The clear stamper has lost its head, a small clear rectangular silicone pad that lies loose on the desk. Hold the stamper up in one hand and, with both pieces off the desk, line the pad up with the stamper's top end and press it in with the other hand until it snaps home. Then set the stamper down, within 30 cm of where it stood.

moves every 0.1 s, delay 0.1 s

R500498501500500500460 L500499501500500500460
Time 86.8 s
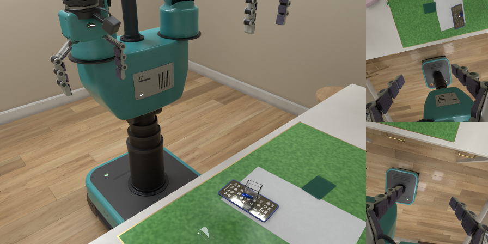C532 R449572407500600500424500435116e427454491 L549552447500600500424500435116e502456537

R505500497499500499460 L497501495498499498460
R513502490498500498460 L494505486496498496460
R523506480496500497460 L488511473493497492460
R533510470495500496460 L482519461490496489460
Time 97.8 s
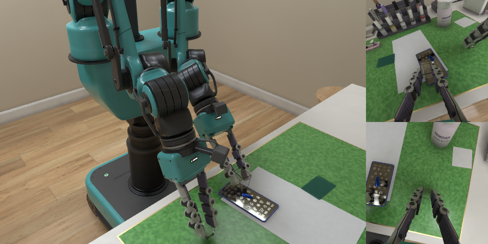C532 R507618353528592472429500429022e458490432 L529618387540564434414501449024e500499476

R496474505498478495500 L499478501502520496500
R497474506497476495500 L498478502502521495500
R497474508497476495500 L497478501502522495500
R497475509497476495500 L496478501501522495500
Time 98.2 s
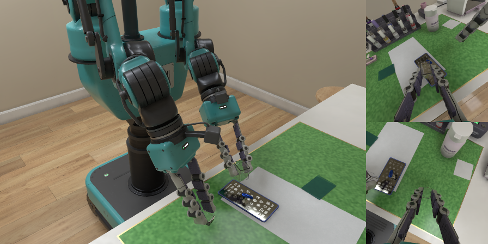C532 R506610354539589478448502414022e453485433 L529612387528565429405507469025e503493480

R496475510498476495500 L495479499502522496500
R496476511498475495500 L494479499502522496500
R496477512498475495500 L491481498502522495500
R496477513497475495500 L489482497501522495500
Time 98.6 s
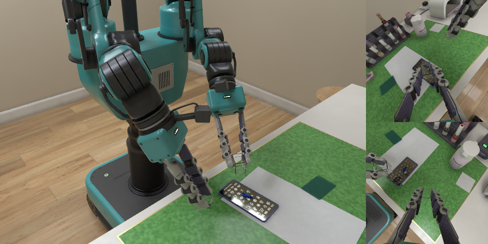C532 R505603357548587488473501404022e449482435 L527606387513566426401512492025e507487485

R497478514497476495500 L487485496501522495500
R497479515497476495500 L487487494502522495500
R498480517498476495500 L486490493502522495500
R499481518498476495500 L485492491502522496500
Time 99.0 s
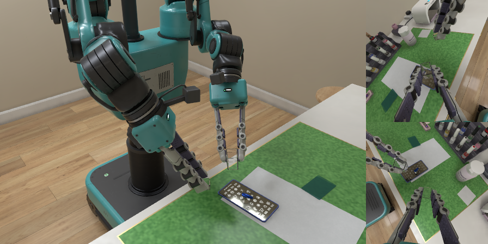C532 R504596361555584499500499400022e445479436 L523602385499567426403517516023e509484489

R499482519498476494500 L484494490501521496500
R500484519498475495500 L485496490502521496500
R502486521498475495500 L487497490502521495500
R505488521498475495500 L489498491502522495500
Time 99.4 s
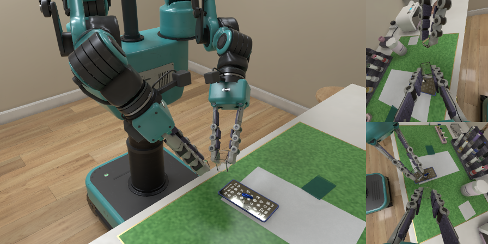C532 R504591367558581513527496404022e444479436 L518601382485569429410521539023e511484489

R507492520498476495500 L492499492502522496500
R509495519498476495500 L494499494502522496500
R510498515498477495500 L496499495502521496500
R510500512498478495500 L497499496501519496500
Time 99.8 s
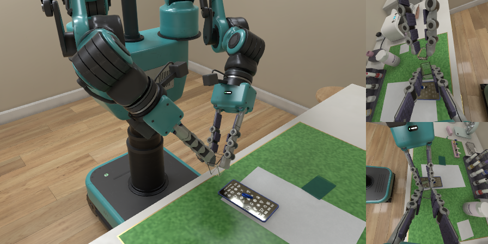C532 R506589373557578526551492415022e444480435 L516601379472572436424524560023e513486488

R508501509498482496500 L498498498501515497500
R506501506499487497500 L499498499501511498500
R504500504
L500498501500503499500
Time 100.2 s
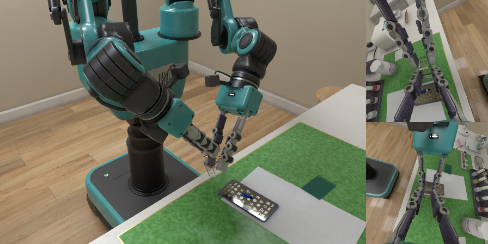C532 R508590375554576536566488426022e447483432 L515601378465574443436525572023e514488486

L500498501
hold
hold
R502503501499499500500
R503508501
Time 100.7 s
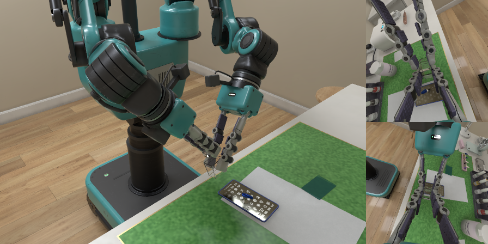C532 R509590375554576537567488427022e447484432 L515601378465574443437526573023e515488486

R504510501
R503508500
R500505499
R498502498
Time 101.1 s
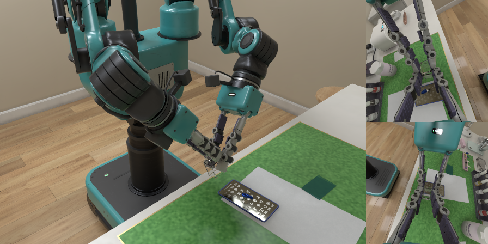C532 R510593375554576537568487428022e448486431 L515601378465574443437526573023e515488486

R498500497
R499499497
R501499498496502501500
R502499500492503500500
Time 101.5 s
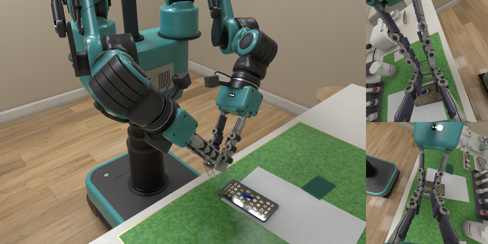C532 R509594374554576537568487428022e448487430 L515601377465574443437526573023e515488486

R503500502487505500500
R502502504484506500500
R502503504487505500500
R502504504
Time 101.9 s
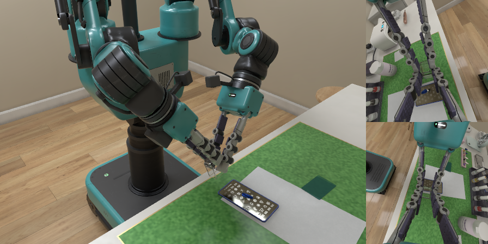C532 R510594374555579527565480427022e448482434 L515601377465574443437526573023e515488486

R502506503
R503506502
hold
R502502502
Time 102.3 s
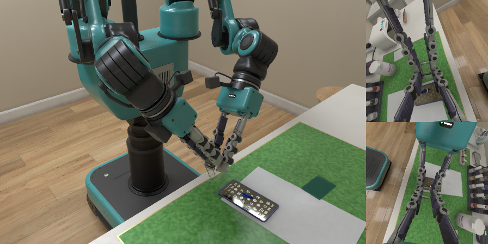C532 R510595375556581520563475427022e448480436 L515602377465575443437526573023e515489486

R500498503
R499495503
R500495503
R500496502
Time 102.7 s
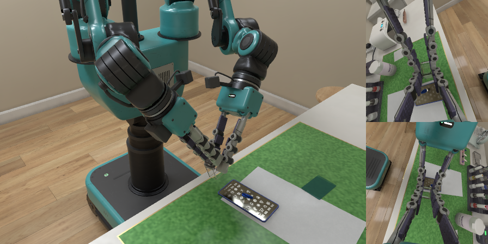C532 R510595375556581520563475427022e448480436 L515601377465575443437526573023e515488486

hold
hold
R501498502500500500510
hold
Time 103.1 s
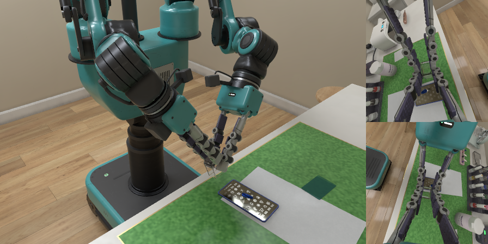C532 R510595375555581519563475427022e447479436 L515601378465574443437526573023e515488486

hold
hold
R500498501500499499500
R500495502501499498500
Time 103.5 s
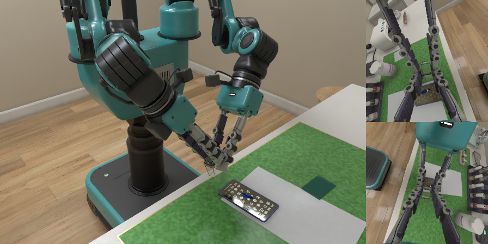C532 R510594376555581519563475427031e447479437 L515601378464574443437526573023e515488486

R499492503502499497500
R500490504503499496500
R500491505503499496500
R501493504503499497500
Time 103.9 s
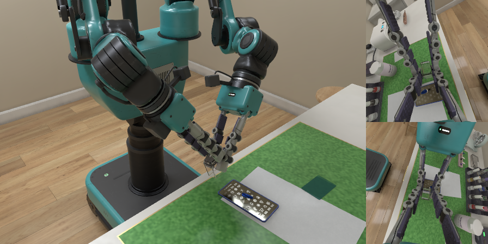C532 R510593376558579522563474427032e447479436 L515601378465574443437526573023e515488486

hold
hold
hold
R500498501500500500468
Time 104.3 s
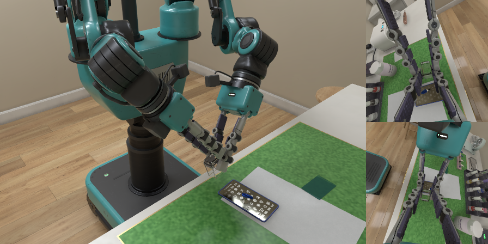C532 R510592377559577524563474427032e446480436 L515601378465574443437526573023e515488486

hold
hold
hold
hold
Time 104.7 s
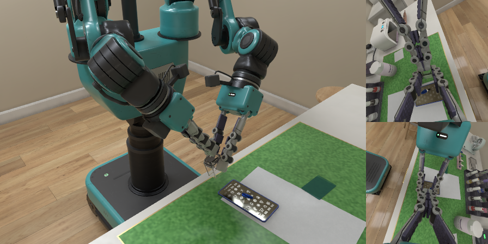C532 R510592377559577524563475427000e446480436 L515601378465574443437526573023e515488486

R501501501
R502504501
R503508501
R504509501
R504511500
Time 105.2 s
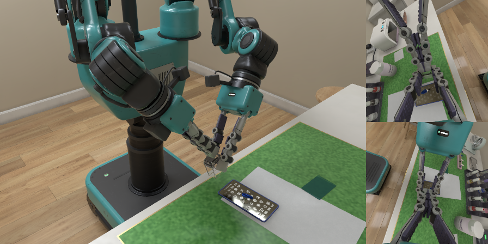C532 R511593377559577524563475427000e447481435 L515601378465574443437526573023e515488486

R505512501
R505513501
R505513501
hold
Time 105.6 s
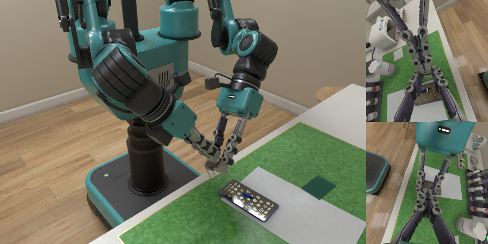C532 R511595376559577524563475427000e448482434 L516602377466575444437526573023e515489486

R504510501
hold
hold
R502503502
R500496502
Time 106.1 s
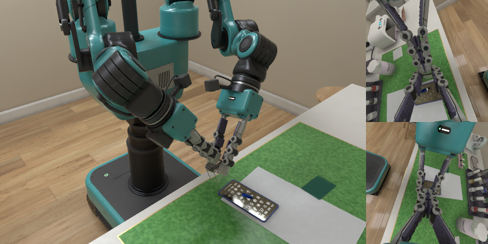C532 R512596376559577524563474427000e448483433 L516603377467576444437526573023e515489485

R497488503
R494481503 L498492502
R488475501 L499499502499497503500
R480472496 L499507501500492505500
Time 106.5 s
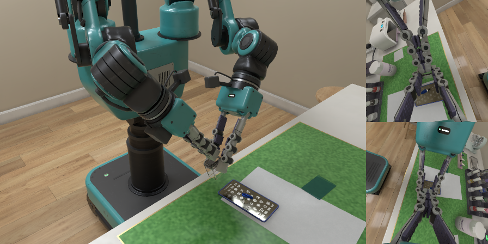C532 R511594376559577524563475427000e447481435 L515601377465574443437526573023e515488486

R471475489 L498514498500487508500
R465480484 L496519496500483510500
R463485481 L494522493499480511500
R465490481 L493523491499478511500
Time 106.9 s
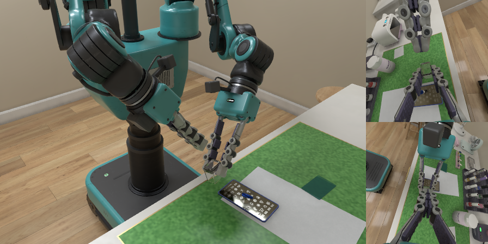C532 R503586374559577524563475427000e442477437 L514605377466572439427521565023e515491484

R471493484 L493522490500478511500
R476495487 L493522490500478512500
R483496491 L493521492500479512500
R489497495 L495520495499481511500
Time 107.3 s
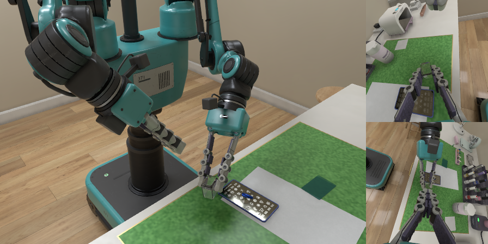C532 R493584368559577524563474427000e438478436 L512613373473568431412511545023e513497479

R494498498 L496516497499484508500
L498513499500488506500
L499510500
L500507500
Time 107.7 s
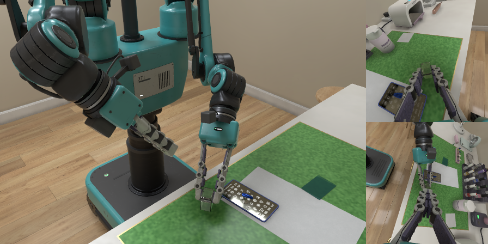C532 R490584366559577524563475427000e437478435 L511619372480564426404502528023e511502476

L500504501
L500502501
hold
hold
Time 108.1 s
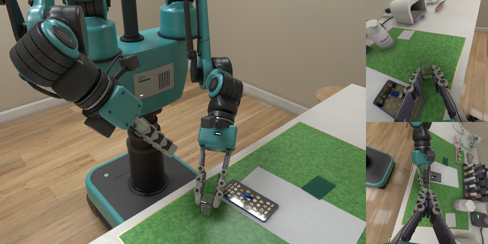C532 R490584366559577524563475427000e437478435 L511621371481565426403500525023e511504475

hold
R500498501500500500535 L500499501500500500523
hold
hold
hold
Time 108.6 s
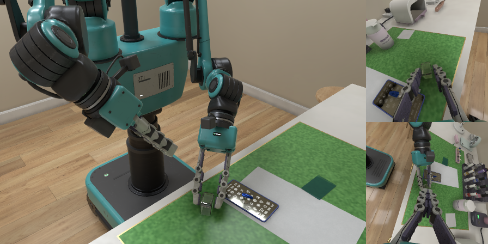C532 R490584366559577524563475427003e437478435 L511622371481565426403500525043e510504475

hold
hold
L501494505
L502488511
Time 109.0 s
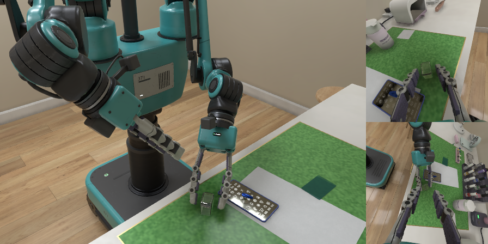C532 R490584366559577524563475427035e437478435 L511622371481565426403500525047e510504474

L504477519
L506466527
L508459531
L508456531
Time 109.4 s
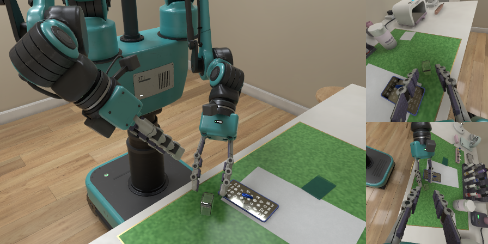C532 R490584366559577524563475427035e437478435 L512615377481565426403500525047e511499478

L507461526
L505468520
L503478514
L502487508
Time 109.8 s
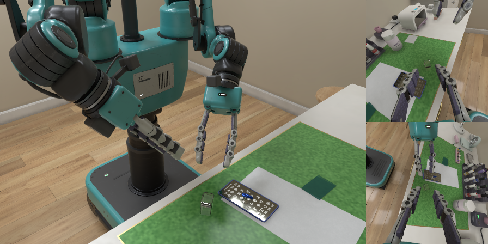C532 R490584366559577524563475427035e437478435 L514603385481565426403500525047e511487486

hold
hold
hold
hold
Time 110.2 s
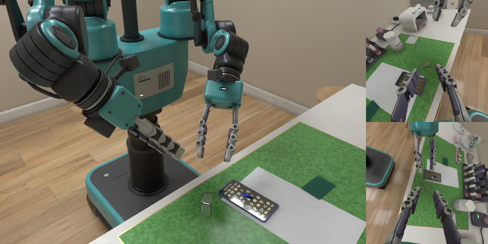C532 R490584366559577524563475427035e437478435 L514601386481565426403500525047e511484489

hold
hold
hold
hold
